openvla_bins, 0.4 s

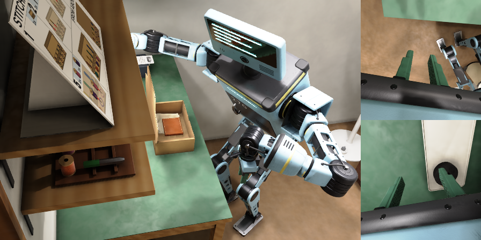R -384 -181 1814, -12 73 67, -99 -1 -17, 68. L 236 215 1459, -5 73 69, -7 -69 72, 30. Base. Camera 1255, 5 -73 -68

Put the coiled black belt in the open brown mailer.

120 127 133 127 130 128 222 128 128 128 128 128 128 69 128 128 128
